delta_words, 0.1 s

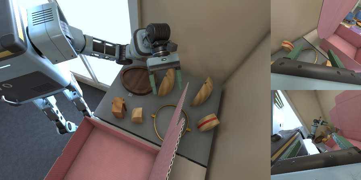R -535 273 10, 82 7 57, 54 21 -81, 110. L 89 467 271, 14 54 -83, -99 2 -16, 84. Base. Camera 1596, -6 86 50, 100 6 0

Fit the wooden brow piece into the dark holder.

R right 0 tipaway 0 L right 46 down 29 near 1 tipaway 4 ccw 2
